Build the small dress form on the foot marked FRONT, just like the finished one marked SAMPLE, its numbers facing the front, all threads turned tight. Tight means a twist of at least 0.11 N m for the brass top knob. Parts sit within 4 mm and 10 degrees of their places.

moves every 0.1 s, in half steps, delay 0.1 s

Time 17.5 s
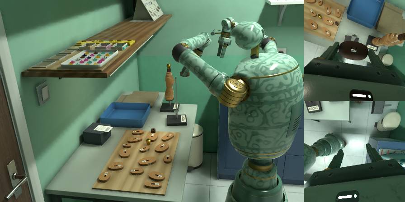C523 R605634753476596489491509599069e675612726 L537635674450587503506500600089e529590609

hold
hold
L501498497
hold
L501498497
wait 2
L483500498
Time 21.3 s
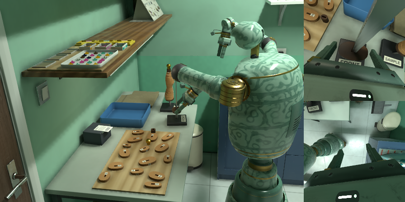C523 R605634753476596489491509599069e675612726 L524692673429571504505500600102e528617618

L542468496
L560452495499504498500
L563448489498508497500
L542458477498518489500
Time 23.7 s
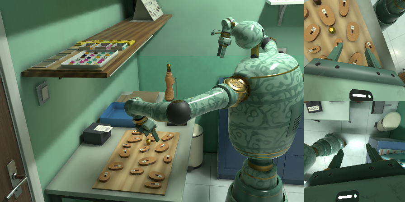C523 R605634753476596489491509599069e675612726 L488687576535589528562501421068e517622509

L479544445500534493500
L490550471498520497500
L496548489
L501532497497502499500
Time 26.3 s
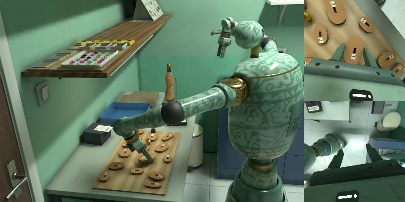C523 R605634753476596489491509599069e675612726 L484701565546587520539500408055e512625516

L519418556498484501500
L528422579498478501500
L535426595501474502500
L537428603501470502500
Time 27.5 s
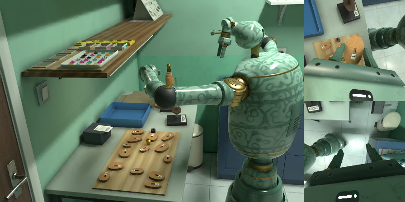C523 R605634753476596489491509599069e675612726 L505656622527588539582500443055e506613528

L538432608503468498500
L534430610503468498500
L535430611504468500500
L537434610504468500500
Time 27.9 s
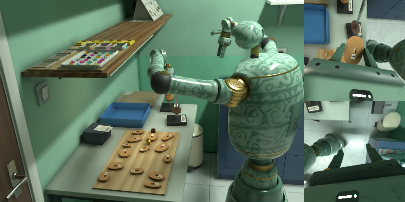C523 R605634753476596489491509599069e675612726 L513641644518587545593499464055e503604545

L538440612504468500500
L540452611503468501500
L536472597503472501500
L531494577501476502500
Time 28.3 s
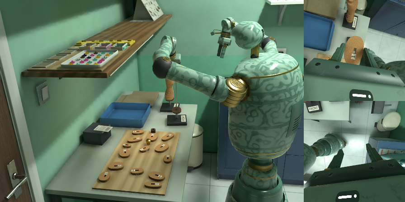C523 R605634753476596489491509599069e675612726 L521630667508587549599500485055e506595566

L519518544501486502500e516488546
L511532519501494502500e504502519
L502528503
L502518499
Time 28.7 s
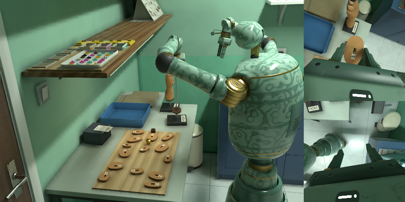C523 R605634753476596489491509599069e675612726 L525634675502587550600501494055e509592577

L502510499
hold
hold
hold
L502502499500498500500
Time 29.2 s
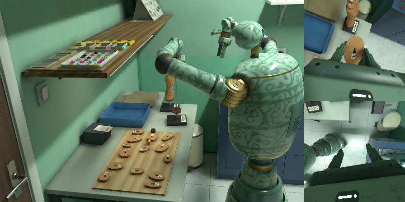C523 R605634753476596489491509599069e675612726 L525636675502587550600500494055e508593577

L504504500
L506512499
L503520498
L502526499
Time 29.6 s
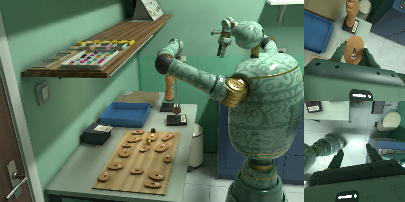C523 R605634753476596489491509599069e675612726 L526638675502587550600501495055e508594577

L500528500502500499500
L500530500506500499500
L502536499517500497500
L500552500534500499500
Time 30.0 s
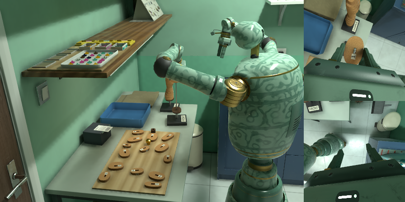C523 R605634753476596489491509599069e675612726 L526644675502585553600500495056e507597577

L500568500547500498500
L503584498537500497500
L503594498520502498500
L502604499
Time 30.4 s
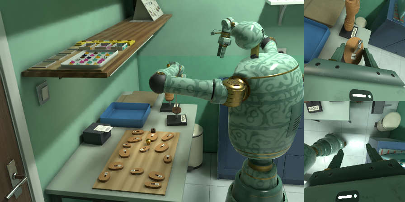C523 R605634753476596489491509599069e675612726 L525659675503569573600500496056e501612567

L502608499498500501500e498556513
L500604500493500500500
L500594500493500500500
L502568499
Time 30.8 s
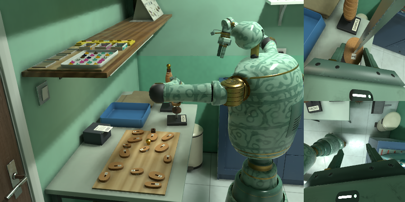C523 R605634753476596489491509599069e675612726 L525681676504570572600500495056e500624569

L501542497498500501513
L501518497
hold
L500498500
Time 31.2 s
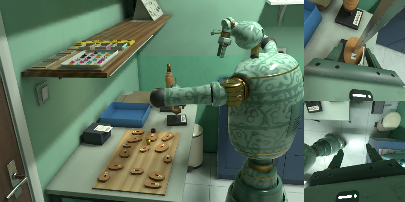C523 R605634753476596489491509599069e675612726 L525689675504571571600500495069e501631570

hold
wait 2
L498494473
L497488444
L496484419500498500500e494482422
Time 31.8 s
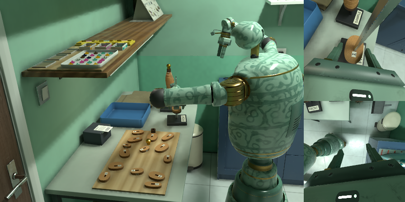C523 R605634753476596489491510599069e675612726 L525689672504571571600500495069e500631569

L495484405497496499500
L488486412490488499500
L479490422481474499500
L465494425470452497500
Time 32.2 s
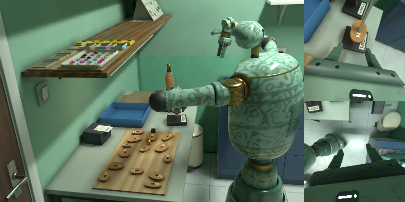C523 R605634753476596489491509599069e675612726 L523686654499573568600500502069e500627552

L456496421465432492500e500466493
L452498419466418490500e498468501
L454502418472410488500e500474507
L460506419480406489500e500484507
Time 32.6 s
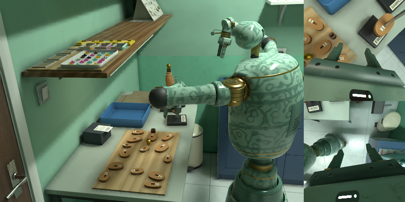C523 R605634753476596489491509599069e675612726 L514685638477587544587499549069e500622548

L463506422484404489500e500490507
L468506421490404492500e500496500
L471508422494402494500e499502491
L474508420498402497500e502502492
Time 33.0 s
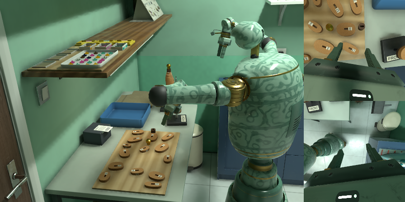C523 R605634753476596489491509599069e675612726 L507687622464592515537499593069e500620548

L477510421497402499500
L477512421498402504500
L481514421497402506500
L484520421493408511500
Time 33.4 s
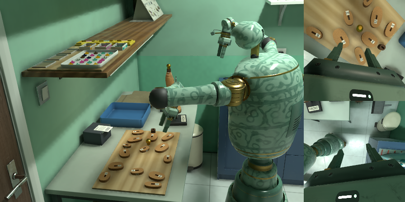C523 R605634753476596489491510599069e675612726 L502689605463592488469500595069e501621545

L487526426489414513500
L491534445489434513500e498514513
L496542461490456511500e497508518
L500548479494480506500e498514520
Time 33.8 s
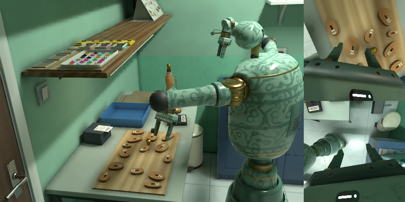C523 R605634753476596489491509599069e675612726 L499695592469588464424500565069e501624545

L502550492497492502500
L501534497
L500514500
hold
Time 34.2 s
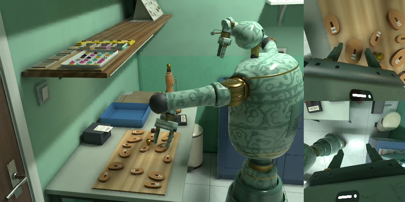C523 R605634753476596489491509599069e675612726 L499704590470586459420500560069e500628548

L500500500
hold
hold
L503514501
L504526502
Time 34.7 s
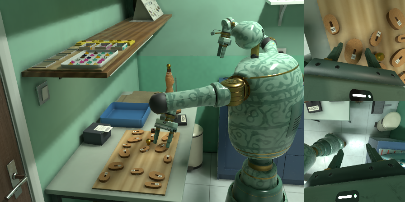C523 R605634753476596489491509599069e675612726 L499704590470586460420500560069e500628548

L502524503
L500514500500500500486
hold
hold
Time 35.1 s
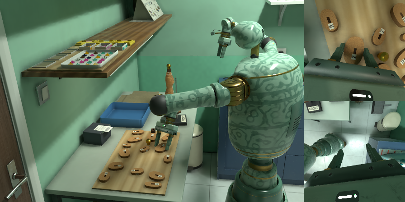C523 R605634753476596489491509599069e675612726 L499709591470586460420500560058e500631549

hold
L500496500502500499495
L500476500
L501450502
L501428506500506500500
